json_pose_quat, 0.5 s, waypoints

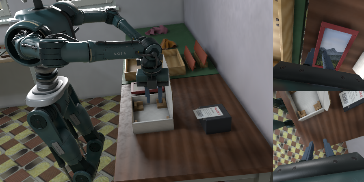R 532 -328 251, -3 15 -99, 100 -3 -4, 32. L 444 275 73, 1 0 -100, 12 -99 0, 26. Base. Camera 611 -1213 747, -14 88 -46, 99 10 -12
{"right": {"position": [0.532, -0.328, 0.251], "rotation": [0.067, -0.716, -0.693, -0.041], "gripper": 0.032}, "left": {"position": [0.444, 0.275, 0.073], "rotation": [0.000, -0.998, -0.060, -0.003], "gripper": 0.026}, "base": [0.000, 0.000, 0.000]}

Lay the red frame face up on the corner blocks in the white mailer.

{"right": {"position": [0.547, -0.326, 0.246], "rotation": [0.068, -0.661, -0.746, -0.052]}, "left": {"position": [0.444, 0.276, 0.073]}}
